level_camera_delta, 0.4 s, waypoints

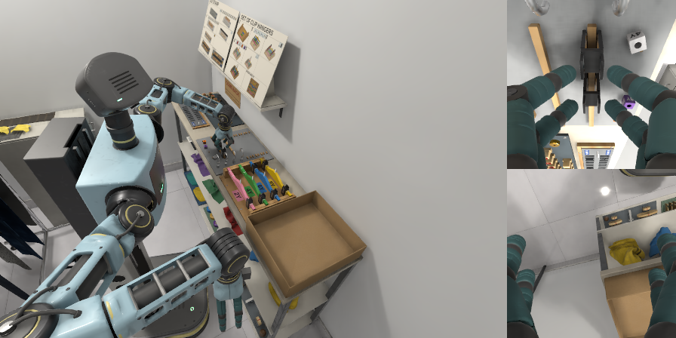R -20 659 244, 0 100 0, -20 0 98, 112, tips 19 -66 131, 19 66 131, -19 66 131, -19 -66 131. L -111 802 1064, -12 97 23, -89 0 -46, 26, tips 19 21 131, 19 -21 131, -19 -21 131, -19 21 131. Base. Camera 874, 5 67 74, 100 -7 0

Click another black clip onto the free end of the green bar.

R500500500500500500500 L499509500500500500477t500493500i500507500m500505500r500493500 B500500500
